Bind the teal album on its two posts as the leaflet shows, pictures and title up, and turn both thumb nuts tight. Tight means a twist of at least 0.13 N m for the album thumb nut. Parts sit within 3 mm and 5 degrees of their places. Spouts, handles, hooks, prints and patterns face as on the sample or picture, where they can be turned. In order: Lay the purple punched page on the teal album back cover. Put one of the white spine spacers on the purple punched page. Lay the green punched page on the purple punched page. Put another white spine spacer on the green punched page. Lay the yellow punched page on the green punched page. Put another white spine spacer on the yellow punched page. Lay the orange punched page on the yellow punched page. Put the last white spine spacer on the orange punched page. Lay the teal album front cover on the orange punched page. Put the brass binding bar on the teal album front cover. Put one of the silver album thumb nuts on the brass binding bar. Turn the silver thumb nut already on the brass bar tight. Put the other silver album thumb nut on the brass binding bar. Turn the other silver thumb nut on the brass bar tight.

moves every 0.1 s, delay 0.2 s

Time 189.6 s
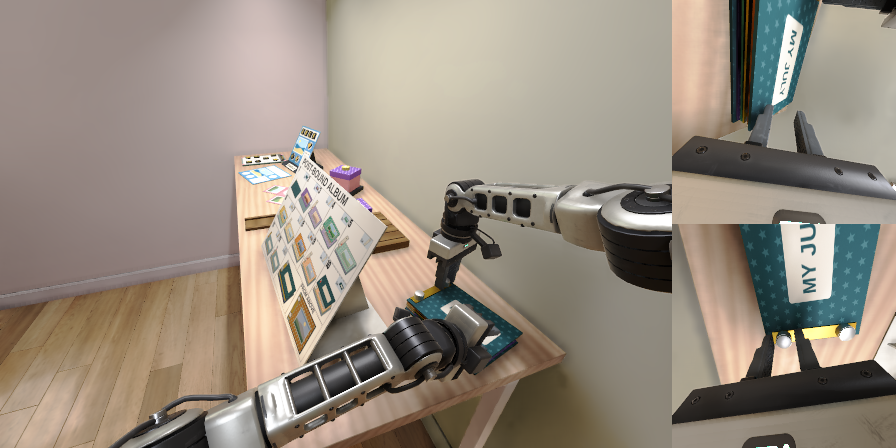C530 R563610373500600500424500435029e578536305 L568606333578546542540411522030e460585278

R499500500500445500500
R500500500500445500500
R500500500499445500500
R501501500499445500500e498500501
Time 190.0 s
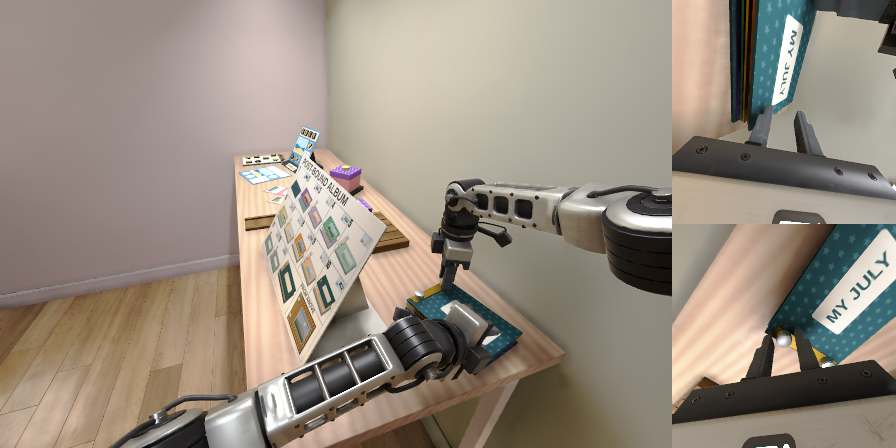C530 R563610373500600500490500400029e579537305 L568606333578546542540411522030e460585278

R500501500500445500500
R500500501500445500500
R500500501500446500500
R500500500500446501500
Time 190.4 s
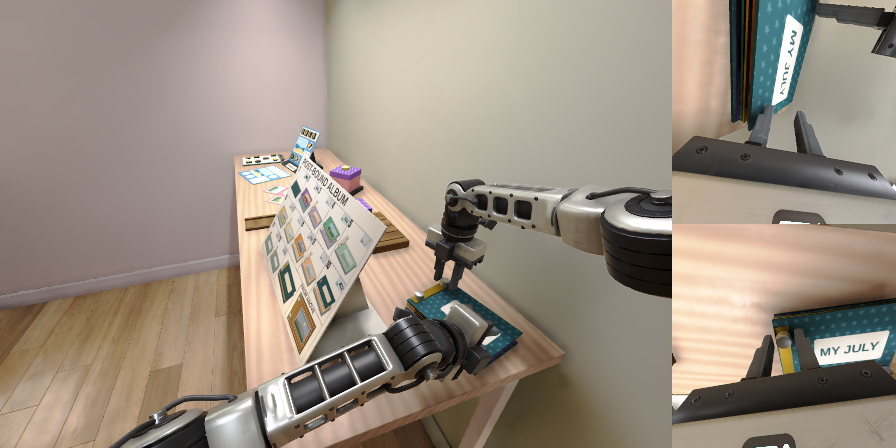C530 R563610373500600500566500425029e579537305 L568607333578546542540411522030e460585278

R500500500500445501500
R500501500500445500500
R500501500500445500500
R501500500500445500500
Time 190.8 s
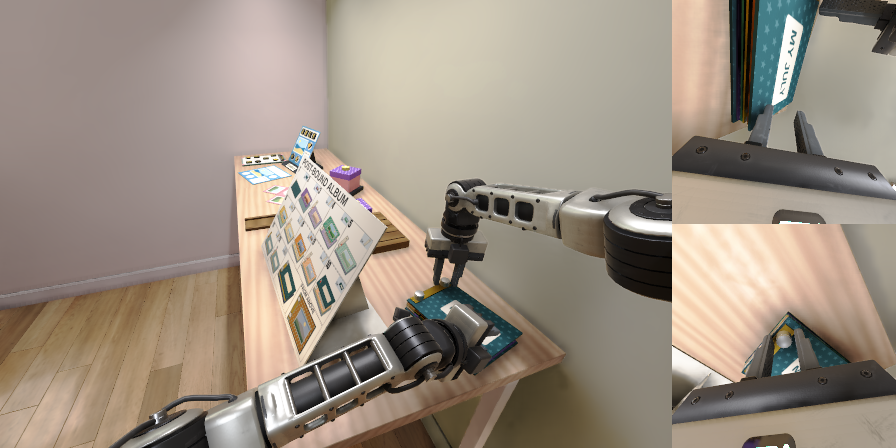C530 R563610373500600500600500497029e580538305 L568607333578546542540411522030e460585278

R501500500500445500500
R500500500500445500500
R500501501500445500500
R500500501500445500500
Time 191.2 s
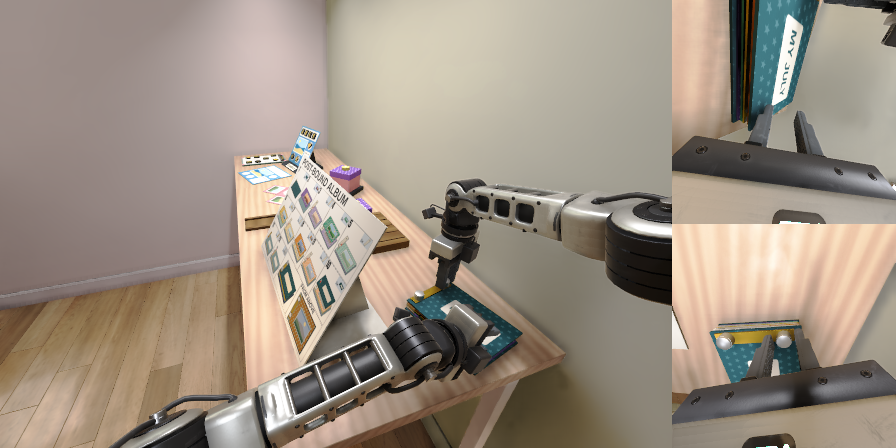C530 R563610373500600500570500572029e580539305 L568607333578546542540411522030e460585278

R500500500500445500500
R500501500499446500500
R500501500499446500500
R500500500500445500500e500498501
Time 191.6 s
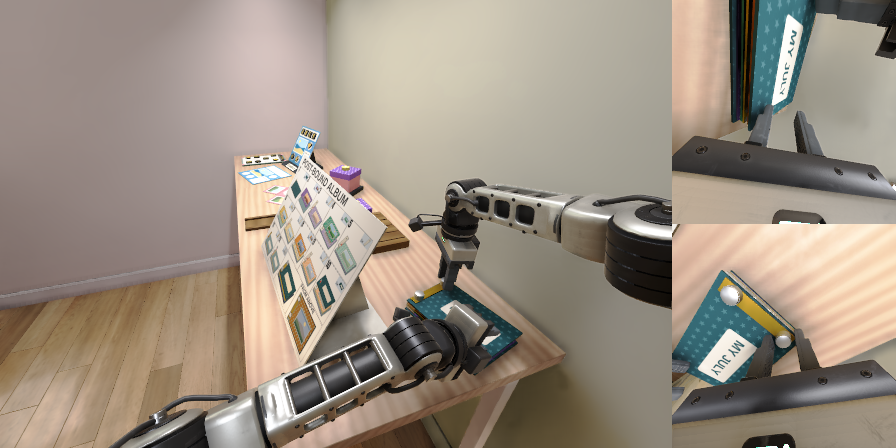C530 R563610373500600501495499600029e581540304 L568607333578546542540411522030e460585278

R500500500500445500500
R500500500500445500500
R500501500499445500500
R501500500499449500500
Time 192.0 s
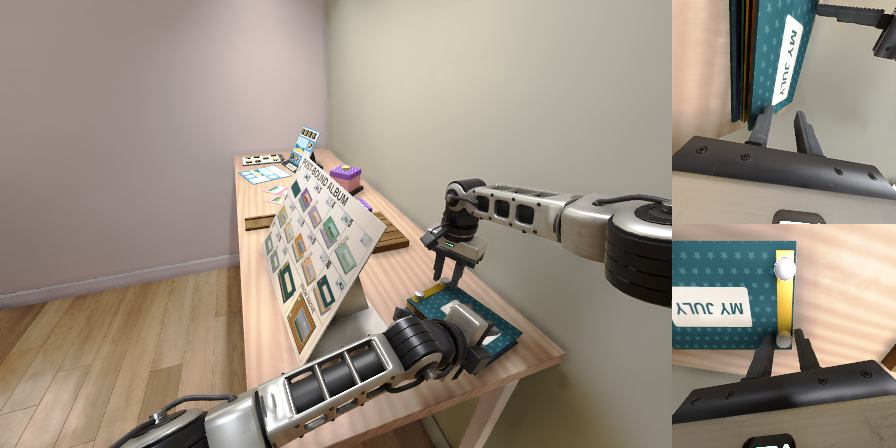C530 R563610373500600500424500564029e581540305 L568606333578546542540411522030e460585278

R500500500500468500500
R500500501500492500471
R500500501500521500500
R499501500500544500500
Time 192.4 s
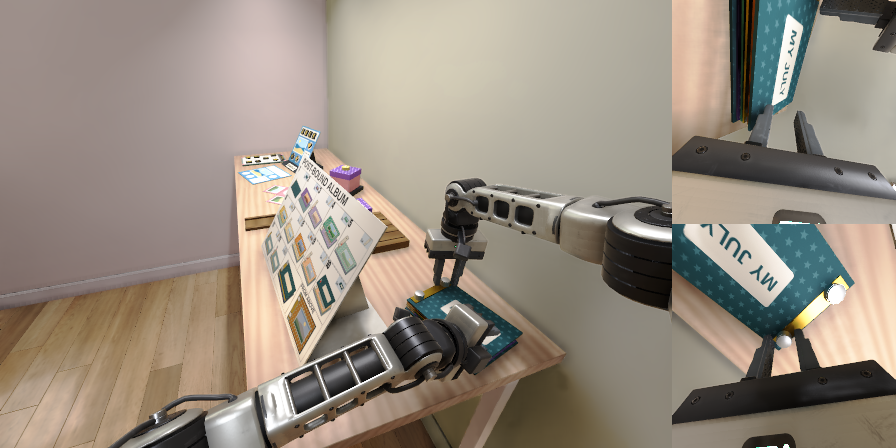C530 R563610373500600500400500502029e581541304 L568606333578546542540411522030e460585278

R500501500500554500500
R500501500500555500500
R500501500501555500500
R500501500501555500500
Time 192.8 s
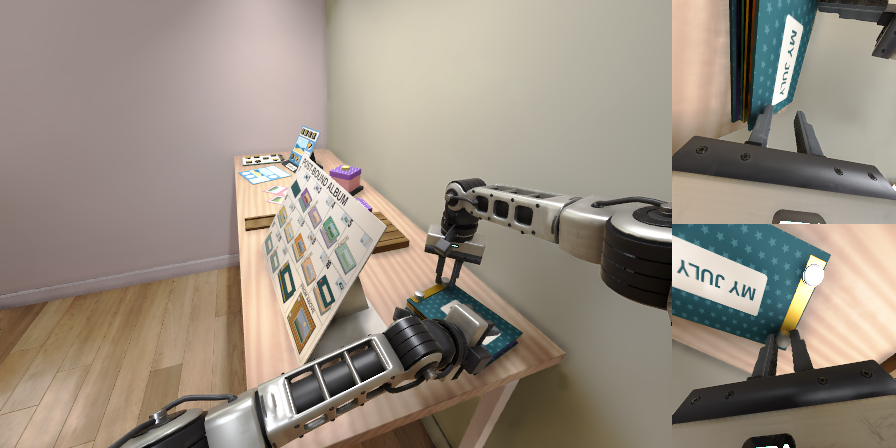C530 R563610373500600500414501552019e580541305 L568606333578546542540411522030e460585278

R500501500500555500500e498495502
R500501500500555500500
R500501501500555499500
R500501501500556499500
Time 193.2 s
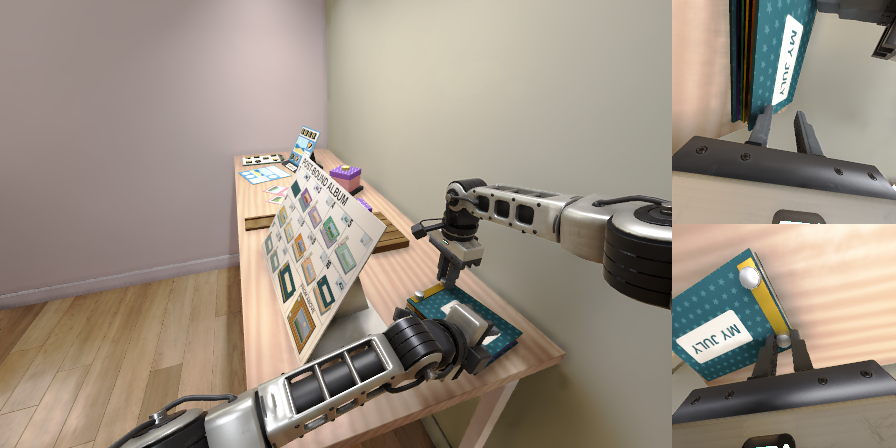C530 R563610373500600500480500598019e580540305 L568606333578546542540411522030e460585278

R500501501501556499500
R500501501500555500500
R500501501500555500500
R500501501500555499500
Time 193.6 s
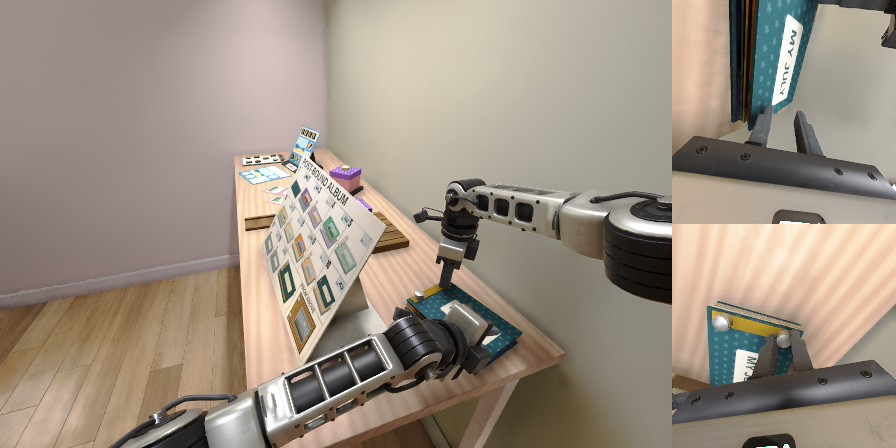C530 R563610373500600500559500581019e580539305 L568606333578546542540411522030e460585279

R500501501500555499500
R500501501500556499500
R501501501500556499500
R501501501500555499500
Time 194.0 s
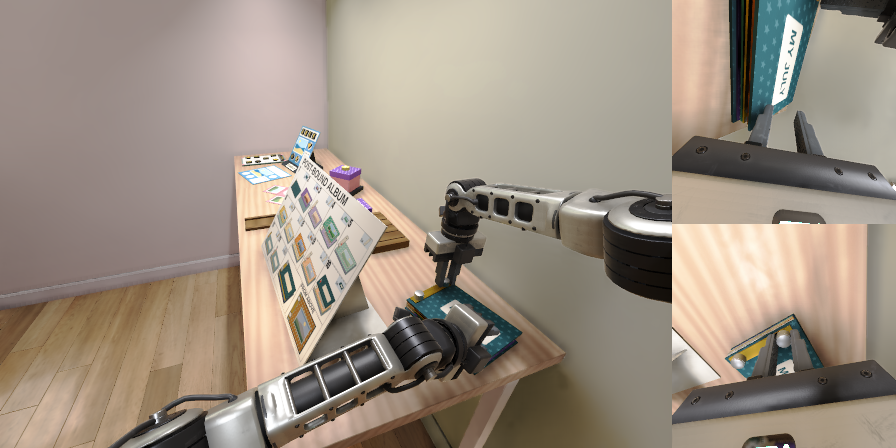C530 R563610373500600500599500512019e580538305 L568606333578546542540411522030e460585279

R501501501500555499500
R501501501500555499500
R501501501500555499500
R501501501500556499500e497495502
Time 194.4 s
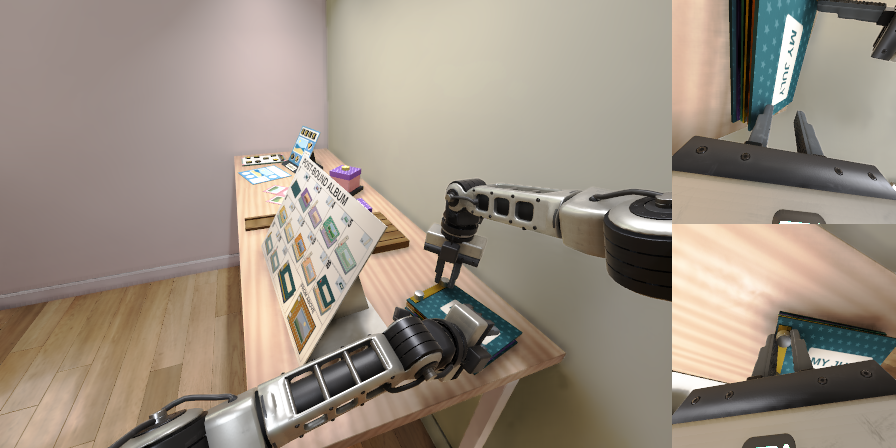C530 R563610373499600500576501435019e580538305 L568606333578546542540411522030e460585279

R501501501500556499500
R501501500499555499500
R501501500499555499500
R501501500499555499500
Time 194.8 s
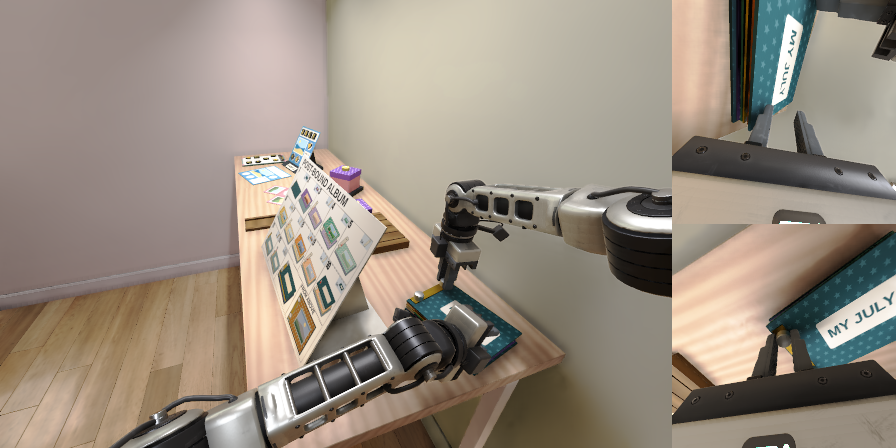C530 R563610373499600501503501400019e579537305 L568607333578546542540411522030e460585278

R501501500499555500500
R501501500499552500500
R501501500499533500500
hold
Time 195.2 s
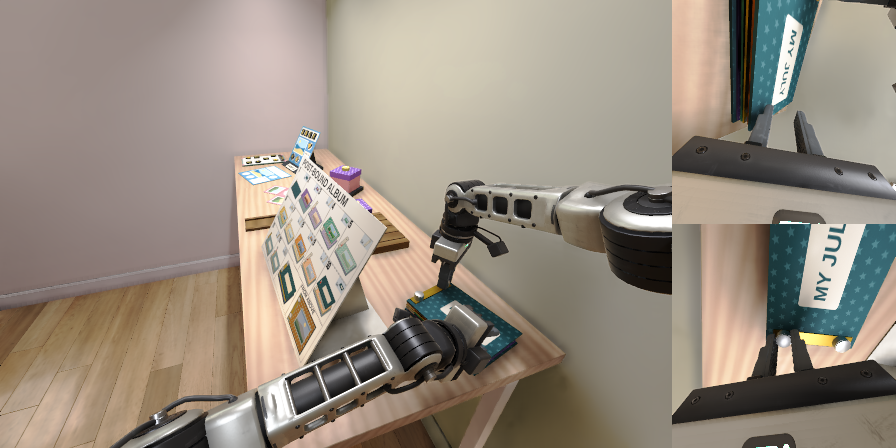C530 R563610373500600501428500430019e579536305 L568607333578546542540411522030e460585278

hold
hold
R501501500499496500510
R501501500499490500500
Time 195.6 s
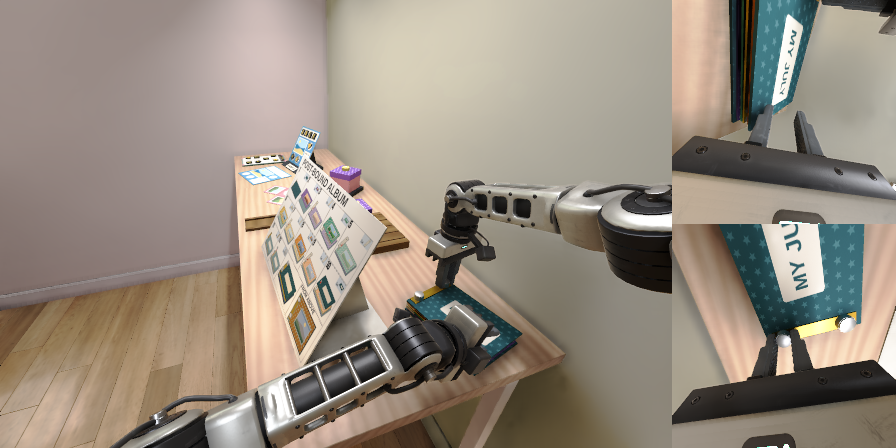C530 R563610373500600501411500454019e579536305 L568607333578546542540411522030e460585278

R500500499499476500500
R499499499500460500500
R500500500500450500500
R500501501500447500500
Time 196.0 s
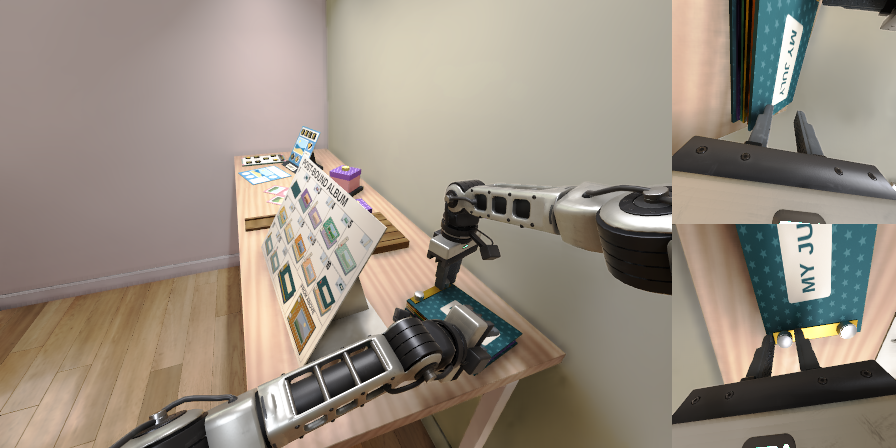C530 R563611373500600500421500439029e578536305 L568607333578546542540411522030e460585278

R500501500500445500500
R500500500499445500500
R500500500499445500500
R500500500500445500500
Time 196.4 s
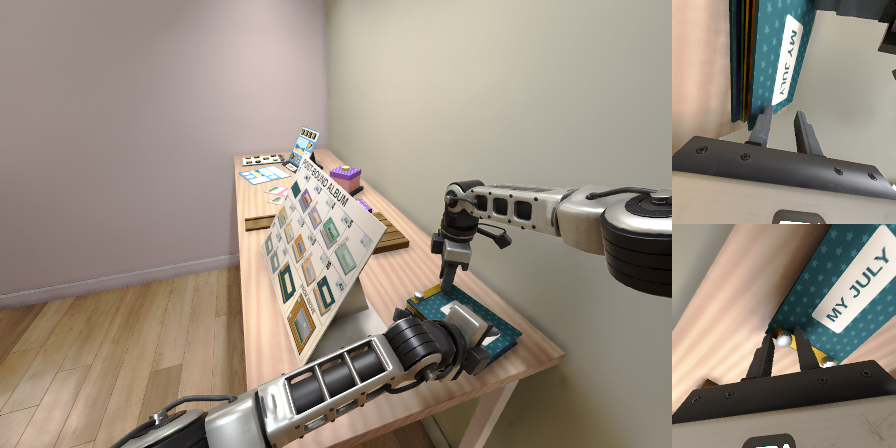C530 R563611373500600500487501401029e580537305 L568607333578546542540411522030e460585278

R500500500500444501500
R500500501500444501500e500499500
R500501500500445500500
R500500500500445500500
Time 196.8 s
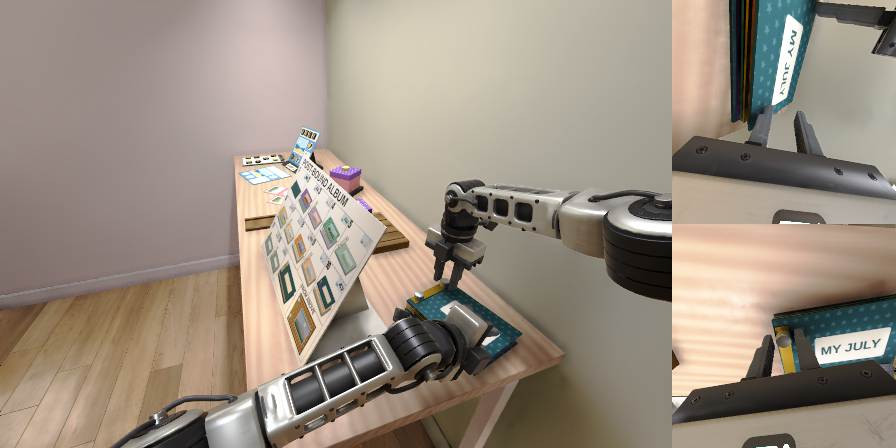C530 R563610373500600500564500423029e580538305 L568607333578546542540411522030e460585278

R501500500500445500500
R501500501500445500500
R500501500500445500500
R500501500500444500500
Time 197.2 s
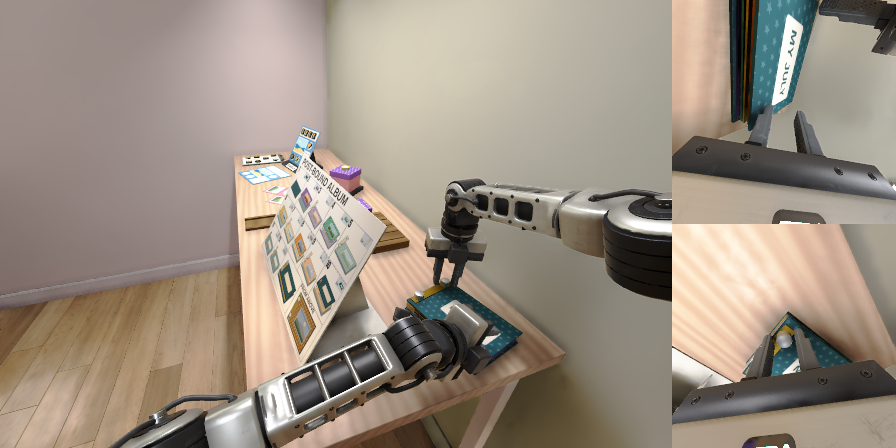C530 R563610373500600500600500495029e580538305 L568606333578546542540411522030e460585278

R501501500500444500500
R500500500500445500500
R500500500500445500500
R500500500499445500500
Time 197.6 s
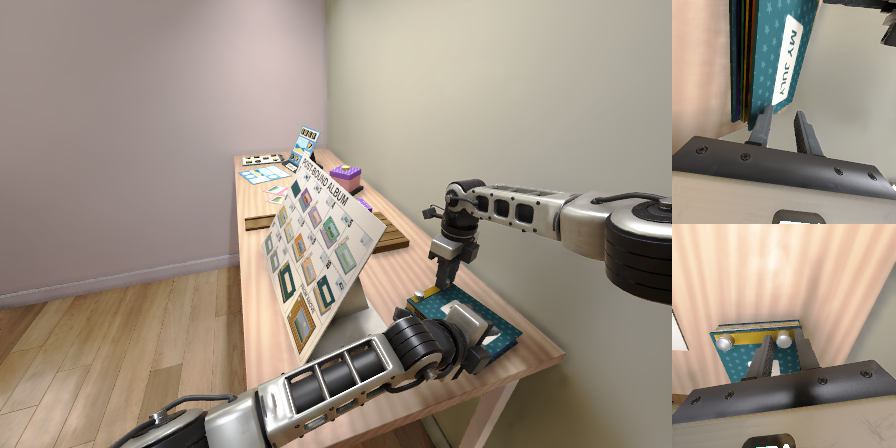C530 R563610373500600500571500571029e580539305 L568606333578546542540411522030e460585278

R500500501499445500500
R499500501500444500500
R500501500500444501500
R501501500500445500500
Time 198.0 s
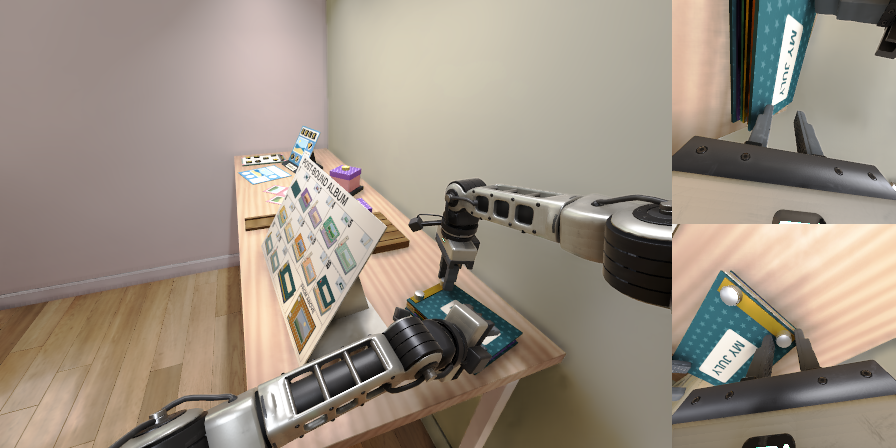C530 R563610373500600500496500600029e580540305 L568606333578546542540411522030e460585278

R501500500500445500500e500498501
R499500500500445500500
R500500500500445500500
R500500500499448500500
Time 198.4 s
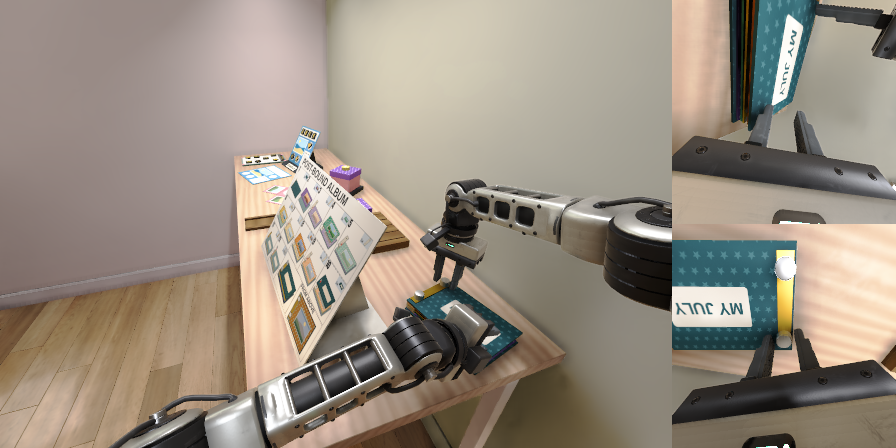C530 R563610373500600500423500564029e581540304 L568606333578546542540411522030e460585278

R500500500499467500500
R500501500500492500471
R501501500500522500500
R500501500500544500500
